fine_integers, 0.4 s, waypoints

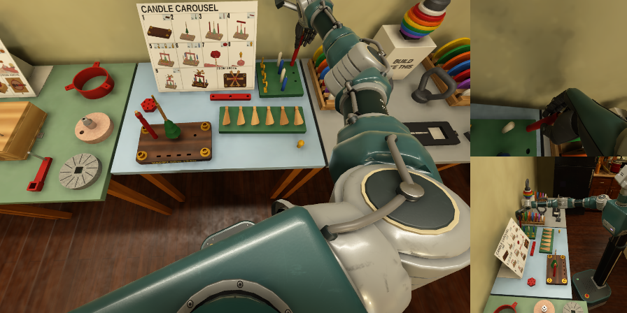R 689 -565 942, 2 -2 -100, 65 -76 2, 11, tips 15 33 124, 21 58 125, 4 61 126, -13 55 122, -27 56 109. Base. Camera 110 -30 1446, 38 -16 -91, -40 -92 0
68940,-56459,94239,29263,10776,123,1096,1504,3343,12409,2128,5808,12494,358,6072,12558,-1258,5450,12200,-2715,5603,10870,0,0,0

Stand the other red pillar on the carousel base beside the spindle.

68341,-54691,100328,29080,11281,116,0,1528,3745,12318,2094,5557,12460,373,5873,12490,-1259,5442,12201,-2709,5598,10871,3,4,0
